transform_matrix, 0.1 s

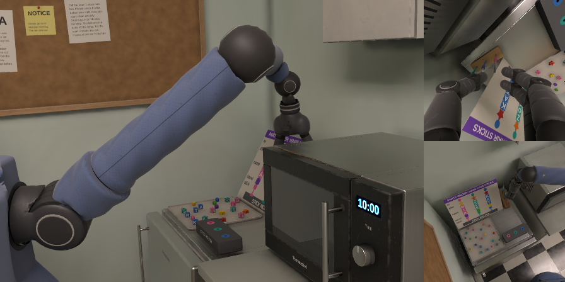R 485 -847 226, 14 -10 -98, 39 92 -4, 27, tips 0 -26 177, 15 24 178, -15 24 178. Base. Camera -1040 -617 597, 98 2 -18, 1 -100 -5
matrix: -0.908 0.393 0.143 0.485 0.382 0.919 -0.100 -0.847 -0.171 -0.037 -0.985 0.226; gripper: 0.027; thumb: 0.000 -0.026 0.177; index: 0.015 0.024 0.178; middle: -0.015 0.024 0.178
base: 0.000 0.000 0.000

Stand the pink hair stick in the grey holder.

matrix: -0.908 0.393 0.142 0.485 0.381 0.918 -0.108 -0.848 -0.173 -0.044 -0.984 0.215; gripper: 0.028
base: 0.000 0.000 -0.001
